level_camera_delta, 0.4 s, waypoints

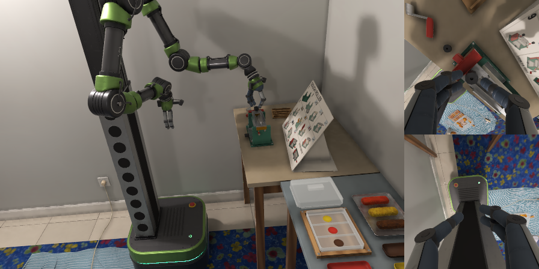R -246 697 1348, -1 100 -4, -2 -4 -100, 28, tips 0 -24 146, 12 22 147, -12 22 147. L 209 701 1478, 0 100 0, 63 0 -78, 31, tips 0 25 146, 12 -24 146, -12 -23 146. Base. Camera 1659, -6 50 86, 99 12 0

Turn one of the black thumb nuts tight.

R500500500500500500501t500500500i500500500m500500500 L501510499498442499501t500500500i500500500m500500500 B500500500
